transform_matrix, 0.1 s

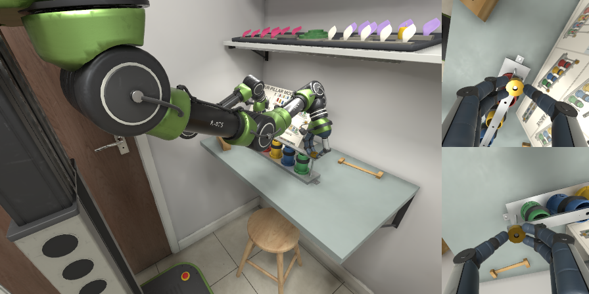R 723 -150 995, 1 1 -100, 17 99 1, 21, tips 0 -19 143, 12 19 146, -12 18 146. L 726 181 996, -2 0 -100, 95 32 -1, 22, tips 0 21 144, 12 -19 146, -12 -17 145. Base. Camera 51 -568 1484, 43 74 -52, 84 -54 -8
right matrix: -0.986 0.167 0.006 0.723 0.167 0.986 0.005 -0.150 -0.005 0.006 -1.000 0.995; gripper: 0.021; thumb: 0.000 -0.019 0.143; index: 0.012 0.019 0.146; middle: -0.012 0.018 0.146
left matrix: -0.323 0.946 -0.015 0.726 0.946 0.323 0.002 0.181 0.007 -0.014 -1.000 0.996; gripper: 0.022; thumb: 0.000 0.021 0.144; index: 0.012 -0.019 0.146; middle: -0.012 -0.017 0.145
base: 0.000 0.000 0.000

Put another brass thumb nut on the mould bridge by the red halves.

right matrix: -0.988 -0.155 0.003 0.724 -0.155 0.988 0.001 -0.151 -0.003 0.001 -1.000 0.996; gripper: 0.023; thumb: 0.000 -0.021 0.143; index: 0.012 0.019 0.145; middle: -0.012 0.019 0.145
left matrix: -0.605 0.797 -0.003 0.726 0.797 0.605 -0.003 0.183 -0.001 -0.004 -1.000 0.996; gripper: 0.025; index: 0.012 -0.022 0.146; middle: -0.012 -0.019 0.145
